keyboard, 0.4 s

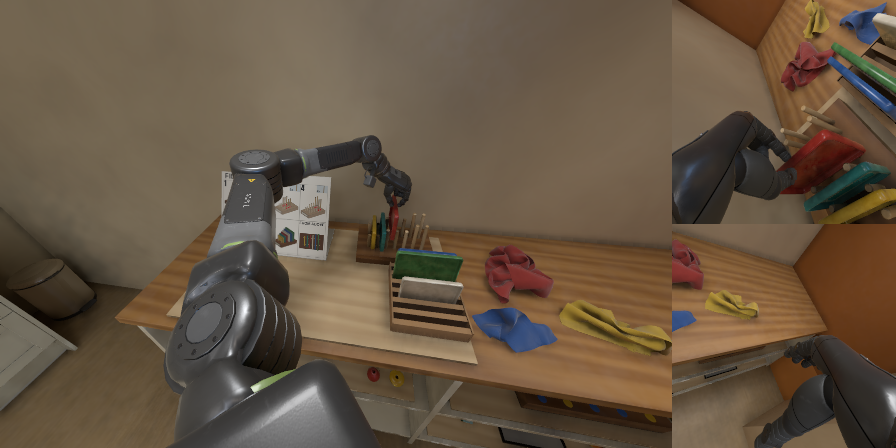R 529 301 1, 0 100 0, 86 0 51, 96, tips 15 -12 123, 21 106 124, 4 106 125, -13 107 122, -28 104 102. L 191 391 638, 7 96 26, -99 3 15, 1, tips 15 -36 124, 16 -60 126, 7 -45 63, -10 -43 56, -22 -42 51. Base. Head 60 36. Camera 613, -1 59 80, 100 2 0

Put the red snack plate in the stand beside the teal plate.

L> f50 w1 x1 thumb -1 1 1 index -1 -2 1
